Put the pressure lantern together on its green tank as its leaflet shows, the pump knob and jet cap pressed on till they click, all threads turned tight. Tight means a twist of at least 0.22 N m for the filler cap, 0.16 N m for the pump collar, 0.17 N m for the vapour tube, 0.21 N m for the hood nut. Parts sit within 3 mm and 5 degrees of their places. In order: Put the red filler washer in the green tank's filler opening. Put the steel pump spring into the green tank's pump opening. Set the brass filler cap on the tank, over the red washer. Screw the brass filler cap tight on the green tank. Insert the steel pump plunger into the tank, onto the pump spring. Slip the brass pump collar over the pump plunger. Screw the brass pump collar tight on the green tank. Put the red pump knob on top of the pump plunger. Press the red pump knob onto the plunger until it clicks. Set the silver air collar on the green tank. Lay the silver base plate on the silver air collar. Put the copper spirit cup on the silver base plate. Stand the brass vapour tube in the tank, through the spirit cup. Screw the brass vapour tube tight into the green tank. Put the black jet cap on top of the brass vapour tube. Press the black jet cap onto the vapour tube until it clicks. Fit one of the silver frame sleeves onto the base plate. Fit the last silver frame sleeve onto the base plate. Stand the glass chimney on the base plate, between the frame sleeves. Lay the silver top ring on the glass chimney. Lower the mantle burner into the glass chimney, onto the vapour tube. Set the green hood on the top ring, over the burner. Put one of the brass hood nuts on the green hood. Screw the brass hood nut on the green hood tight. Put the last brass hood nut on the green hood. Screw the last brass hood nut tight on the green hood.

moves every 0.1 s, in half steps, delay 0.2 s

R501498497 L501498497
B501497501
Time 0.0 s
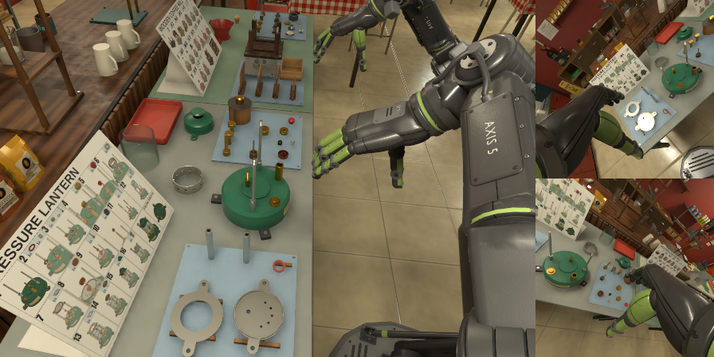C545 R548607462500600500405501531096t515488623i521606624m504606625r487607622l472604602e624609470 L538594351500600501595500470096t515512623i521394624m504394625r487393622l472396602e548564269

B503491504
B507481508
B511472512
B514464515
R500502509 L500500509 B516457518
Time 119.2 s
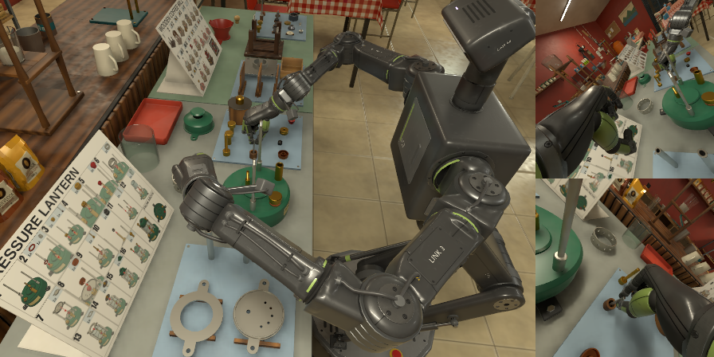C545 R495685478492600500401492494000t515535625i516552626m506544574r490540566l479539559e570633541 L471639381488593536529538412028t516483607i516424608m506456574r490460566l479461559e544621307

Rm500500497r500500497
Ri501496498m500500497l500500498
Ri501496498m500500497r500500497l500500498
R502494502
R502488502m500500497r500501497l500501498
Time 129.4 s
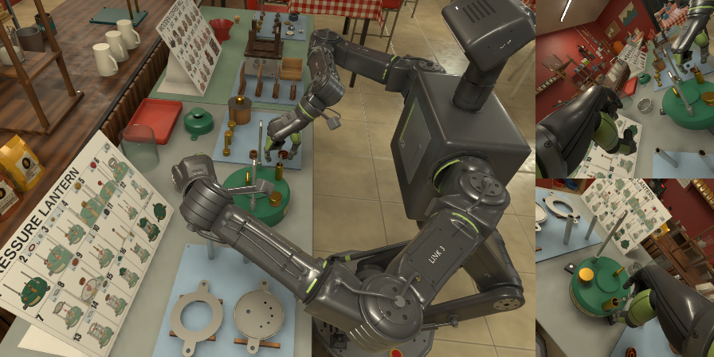C545 R514665437496600500404496474029t515517624i515577625m506543574r490540565l479539559e546624521 L471639381488593536529538412028t516483607i516424608m506456574r490460566l479461559e544621307

R527488562500508498500
R535522583500510498500
R538538589500512498500
R534542587500512498500e584516567
R529544586500512498500
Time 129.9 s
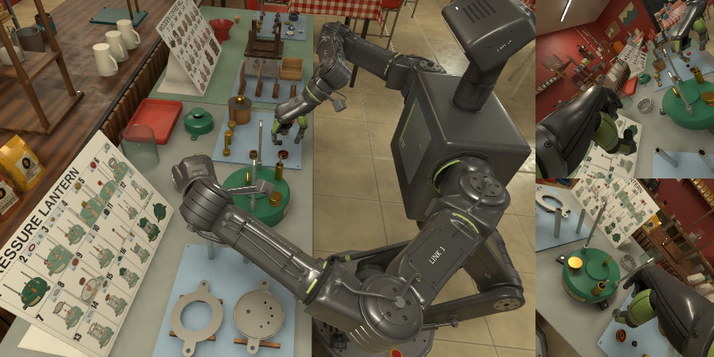C545 R519661451496600500402496480029t515517624i515577625m506543574r490540566l479539560e555622530 L471639381488593536529538412028t516483607i516424608m506456574r490460566l479461559e544621307

R522544588500512498500
R514544589500512498500
R508544590500512498500
R502544590502512498500
R498544591502512498500
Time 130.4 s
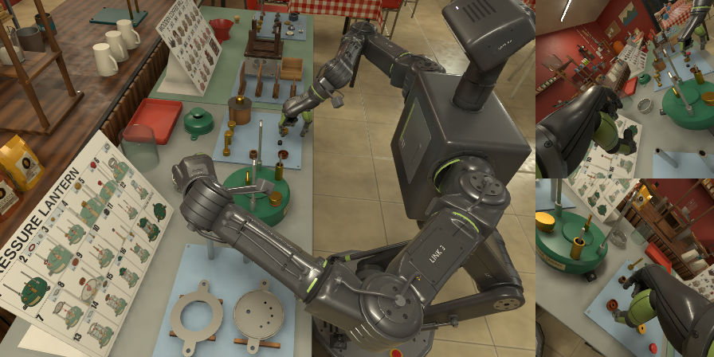C545 R525674476498600500400498492029t515517624i515577625m506543574r490540566l479539560e581627547 L471639381488593536529538412028t516483607i516424608m506456574r490460566l479461559e544621307

R491542589500512500500
R489540583500512500500
R488536575500510500500
R489528563500508500500
R492522551500508500500
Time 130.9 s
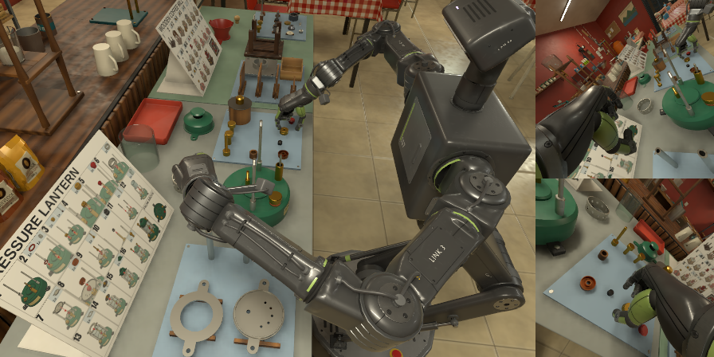C545 R523686500500600500400500503029t515517624i515577625m506543574r490540566l479539560e602626552 L471639382488593536529538412028t516483607i516424608m506456574r490460566l479461559e544621308

R493516537500506500500
R496512524500504500500
R499506514
R501500506
hold
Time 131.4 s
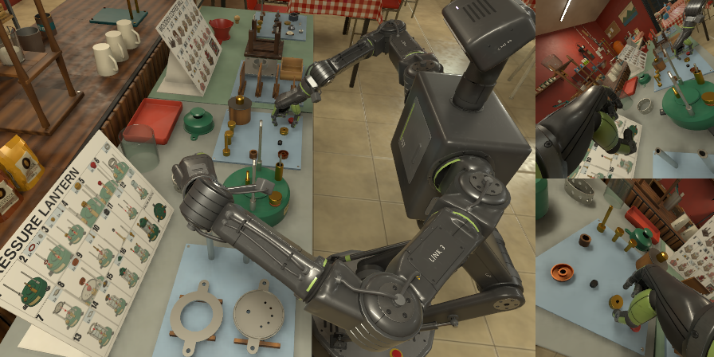C545 R521692512500600500400500508029t515517624i515577625m506543574r490540566l479539560e607626552 L471639382488593536529538412028t516483607i516424608m506456574r490460566l479461559e544621308

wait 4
R502498496
hold
hold
hold
R500500498
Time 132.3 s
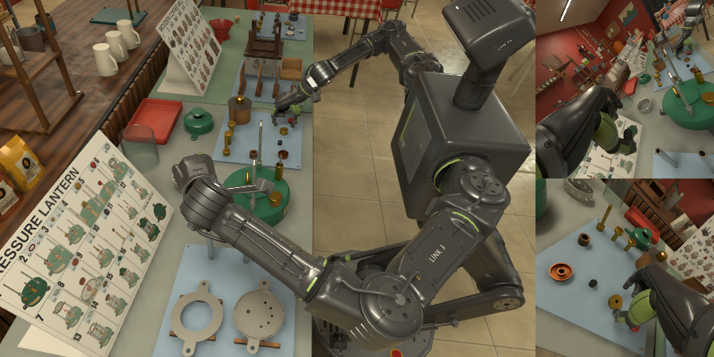C545 R521692512500600500400500508029t515517624i515577625m506543574r490540566l479539560e607626552 L471639382488593536529538412028t516483607i516424608m506456574r490460566l479461559e544621308

R502504498
R502508500
R502508500
R502508500
R502508500
R502508500
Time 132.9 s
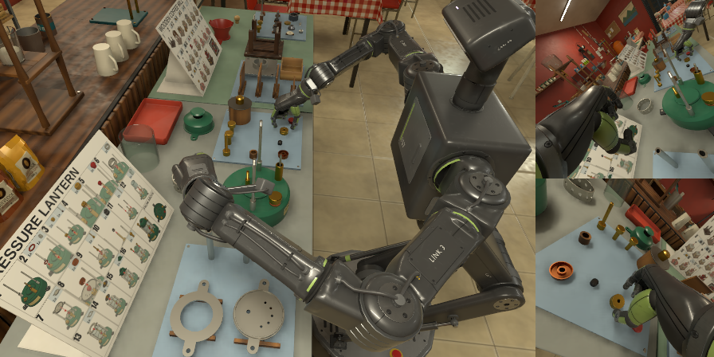C545 R521694512500600500400500508029t515517624i515577625m506543574r490540566l479539560e607626552 L471639382488593536529538412028t516483607i516424608m506456574r490460566l479461559e544621308

R502508500
R502508498
R502508498
R504508500
R504508500
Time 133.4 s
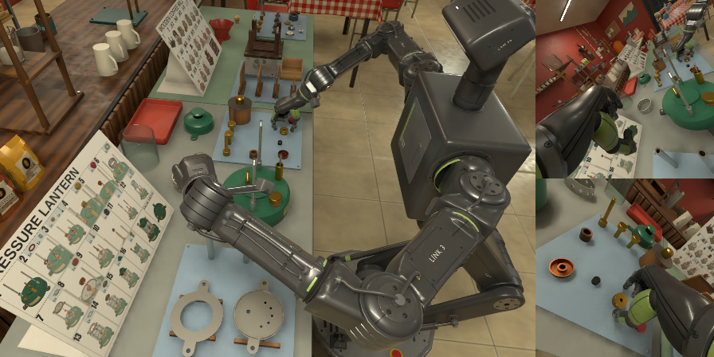C545 R521697512500600500400500508029t515517624i515577625m506543574r490540566l479539560e606627552 L471639382488593536529538412028t516483607i516424608m506456574r490460566l479461559e544621308

R502506500
R500504500
R502502500
R502498500
hold
hold
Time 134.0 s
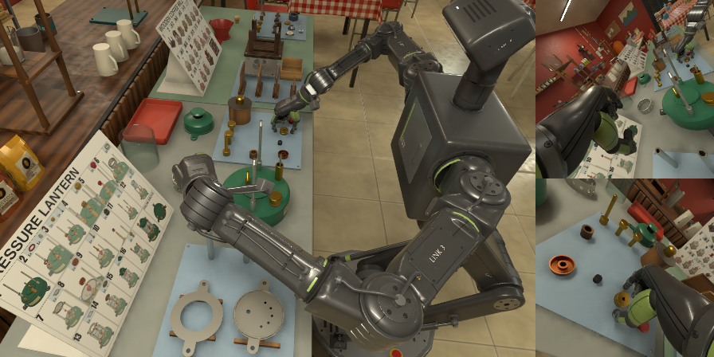C545 R521698512500600500400500508029t515517624i515577625m506543574r490540566l479539560e606627552 L471639382488593536529538412028t516483607i516424608m506456574r490460566l479461559e544621308

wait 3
R504498500500502500500t500510500i500490500
R504496500t500512500i500488500
Rt500511500i500488500
Ri500495500
R502498500t500501499i501496499
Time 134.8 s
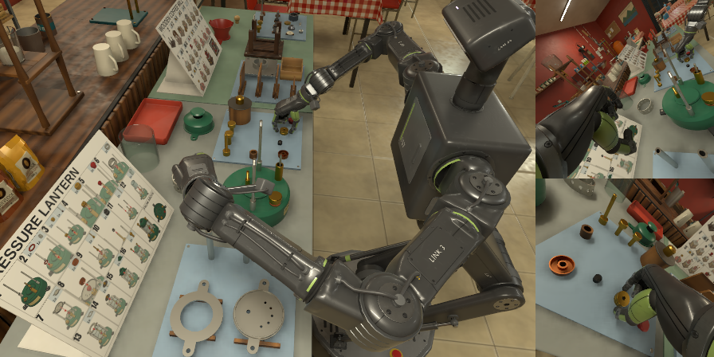C545 R522698512500600500400500509021t515522624i515572626m506543574r490540566l479539560e606627552 L471639382488593536529538412028t516483607i516424608m506456574r490460566l479461559e544621308

Rt500506498i501492497m500500498r500500498l500501498
Rt501510497i502488496m500500497r500500497l501500497
Ri501490497m500500497r500500497l501501497
Rt501512497i501490498m500500497r500500497l501501497
Rm500500497r500500497
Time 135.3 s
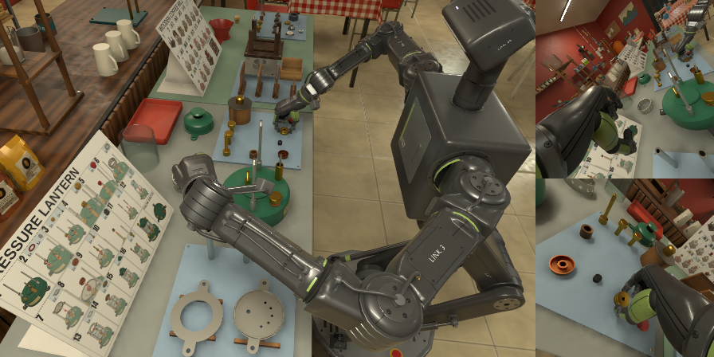C545 R522698512500600500400500509015t515525624i515566625m506544572r490540564l479539558e606627552 L471639382488593536529538412028t516483607i516424608m506456574r490460566l479461559e544621308

Rm500500497r500500497l500500498
hold
Rm500500497r500501497l500500498
hold
R502496500m500500497r500501498l500501498
R502490500
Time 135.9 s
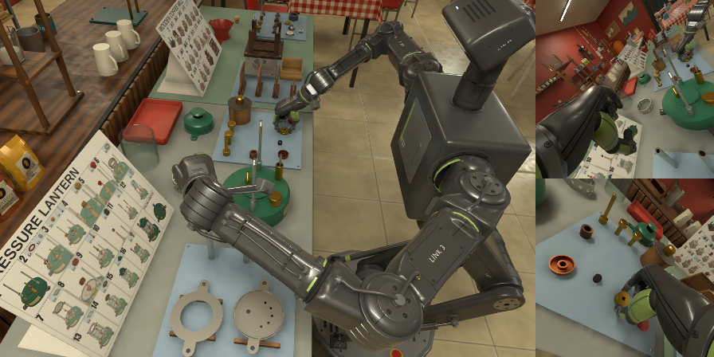C545 R522698512500600500400500509014t515526624i515566625m507544567r490541559l479540554e606627552 L471639382488593536529538412028t516483607i516424608m506456574r490460566l479461559e544621308

R502482500m500501498r500501498l500501499
R502476498
R502470496
R503464488
R506460477500498500500
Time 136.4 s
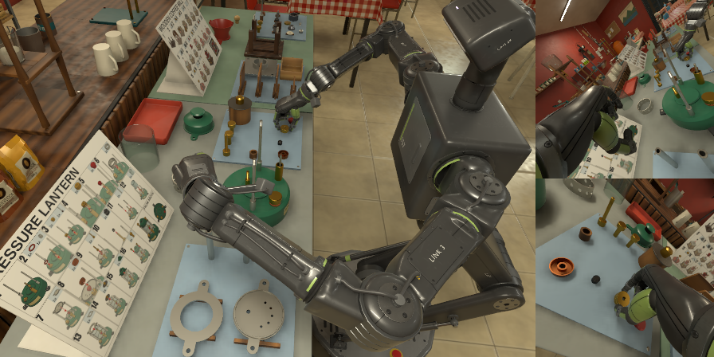C545 R522695512500600500400500509014t515526624i515567625m507545563r490542556l478541552e607626552 L471639382488593536529538412028t516483607i516424608m506456574r490460566l479461559e544621308

R509456461500496500500
R511452445500496500500
R514454431500496498500
R516460422500496498500
R513462421500494500500
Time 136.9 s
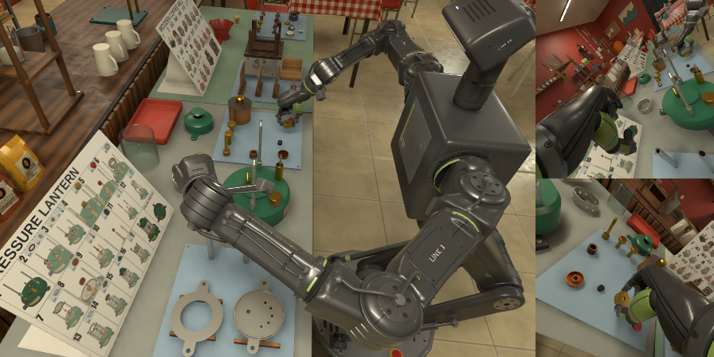C545 R523684504500600500400500507015t515526624i515567625m507545563r490542556l478542551e605626552 L471639382488593536529538412028t516483607i516424608m506456574r490460566l479461559e544621308

R512460423500494500500
R508460423500494500500
R503460421500494500500e409496472
R499460422500496498500
R493460422500496498500
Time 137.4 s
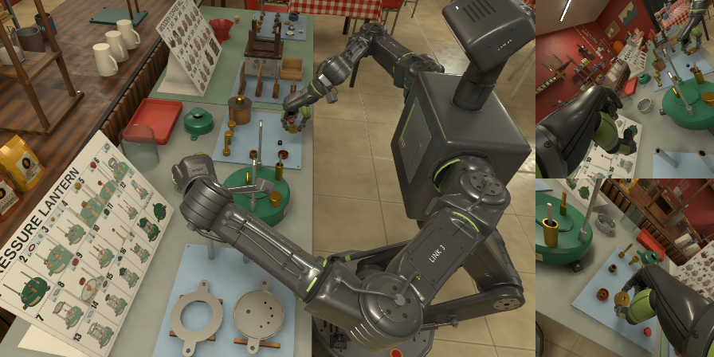C545 R526674482500600500400500502015t515526624i515567625m507545563r490542556l478542551e588628549 L471639382488593536529538412028t516483607i516424608m506456574r490460566l479461559e544621308

R485460423500494500500
R482460425500494500500
R480460425498494500500
R476460426498494500500
R474462428500496500500e434472435
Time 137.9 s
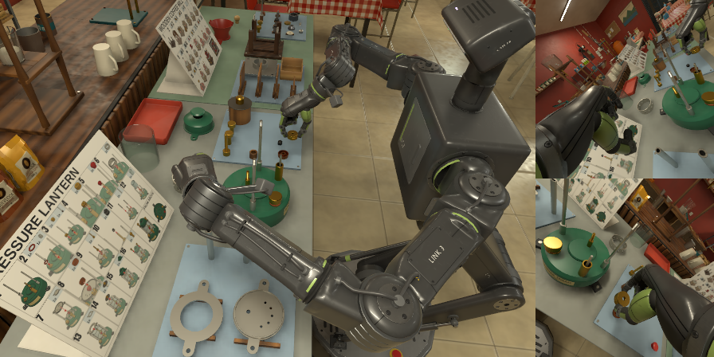C545 R523663461501600500400501497015t515526624i515567625m507545563r490542556l478542551e562625536 L471639381488593536529538412028t516483607i516424608m506456574r490460566l479461559e544621308

R474466432500496500500t500510498i502489497m500500499r500501500l500500499
R477480442498496500500
R482496453498496500500
R489514471
R497526486
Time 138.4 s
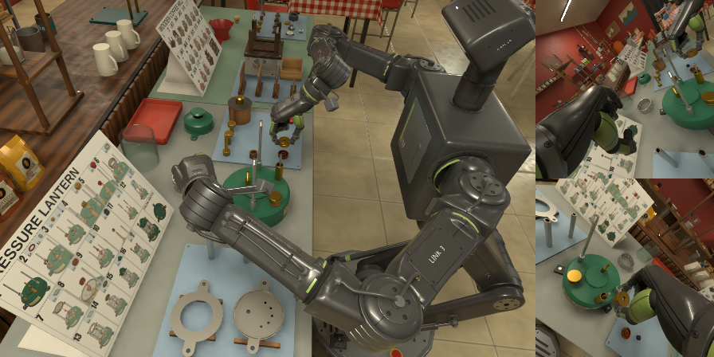C545 R515655441502600499400502493015t515526624i515566625m507545563r490543556l478542551e545620519 L471639381488593536529538412028t516483607i516424608m506456574r490460566l479461559e544621307

R500526496
R502520502
hold
R502500502
hold
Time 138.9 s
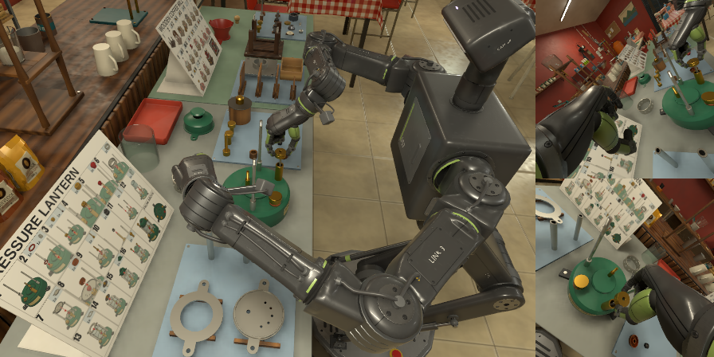C545 R513661437502600499400502492015t515526624i516566625m507545562r490543556l478541551e543623515 L471639381488593536529538412028t516483607i516424608m506456574r490460566l479461559e544621307

hold
hold
hold
R502498502
Rt502511497
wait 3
Rt501507499i501493498
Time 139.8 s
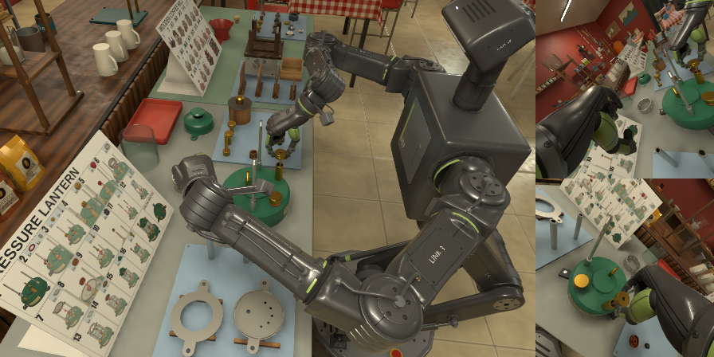C545 R513661437502600499400501492015t516526624i516566625m507545562r490543556l478541551e543623515 L471639381488593536529538412028t516483607i516424608m506456574r490460566l479461559e544621307

R502498504t500504500i500496499m500500501l501500501
Rm500500503r500499502l501500502
R502498504l501499502
Rm500500503r500499502l501499502
hold
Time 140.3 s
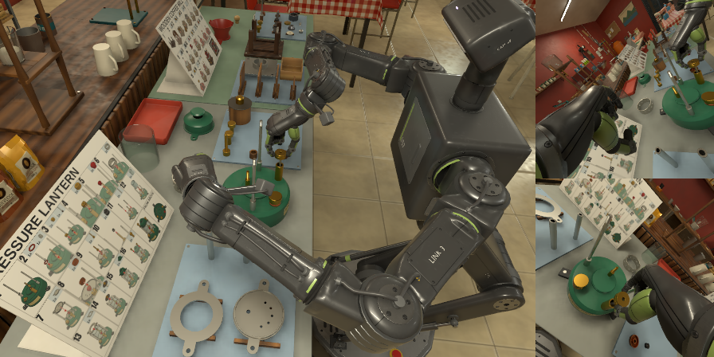C545 R513661437502600499400501492016t516525625i515566625m507545564r490542557l478541552e543623516 L471639381488593536529538412028t516483607i516424608m506456574r490460566l479461559e544621307

Rt501506498l500500501
R504498502502500500500
R506498501t501507499i501494499
Rt500507499i501493499m500500499
Rl500500499
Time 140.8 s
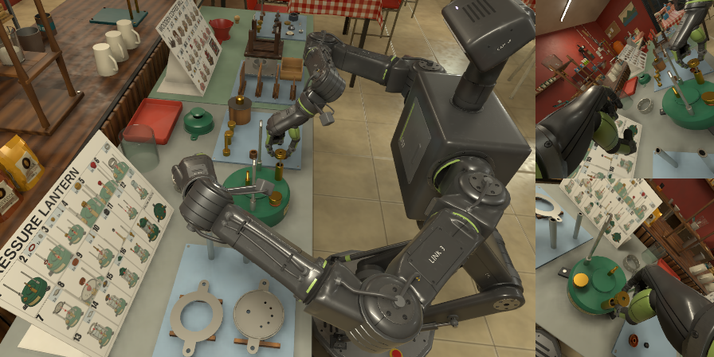C545 R514661437502600500400502492015t516526624i515567625m507544566r490542559l478540554e543623516 L471639381488593536529538412028t516483607i516424608m506456574r490460566l479461559e544621307

hold
Rr499501499
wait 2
R504498502
R504498504500500502500
hold
